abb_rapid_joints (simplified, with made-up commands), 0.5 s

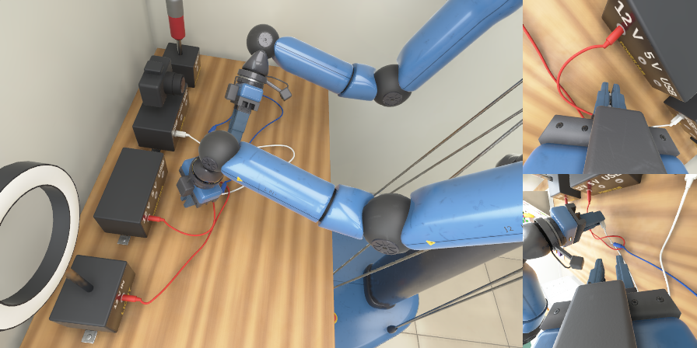R joints 4 10 95 45 -94 -8, 532 -90 134, 17 69 -70, 26 -72 -65, 24. L joints -19 22 72 -6 -76 58, 615 49 47, 33 -1 -95, 58 -79 21, 8. Torso joints 793. Base. Camera 482 405 731, -4 -56 -83, -99 -10 11
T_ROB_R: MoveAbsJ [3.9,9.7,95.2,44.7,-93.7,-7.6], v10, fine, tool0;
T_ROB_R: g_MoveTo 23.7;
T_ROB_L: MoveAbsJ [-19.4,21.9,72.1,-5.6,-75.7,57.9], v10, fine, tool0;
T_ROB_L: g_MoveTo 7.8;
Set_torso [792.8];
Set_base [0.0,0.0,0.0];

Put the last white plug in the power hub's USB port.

T_ROB_R: MoveAbsJ [-3.0,15.2,82.7,43.3,-83.9,-7.6], v150, fine, tool0;
T_ROB_L: MoveAbsJ [-10.2,11.9,80.9,30.7,-57.0,30.1], v300, fine, tool0;
T_ROB_L: g_MoveTo 0.0;
Set_base [-0.2,0.1,0.0];
